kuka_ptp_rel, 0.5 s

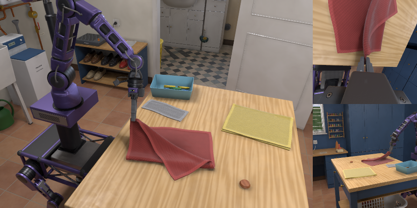R joints -16 14 -14 120 -28 46 10, 438 -75 974, 9 -40 -91, 18 -90 41, 4. Torso joints 87. Camera 837 -842 1626, -29 78 -56, 94 35 0

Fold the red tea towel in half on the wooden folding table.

PTP_REL {A1 -11.08, A2 6.16, A3 -2.69, A4 3.21, A5 -6.45, A6 -2.96, A7 16.06}
GRIP(0.0)
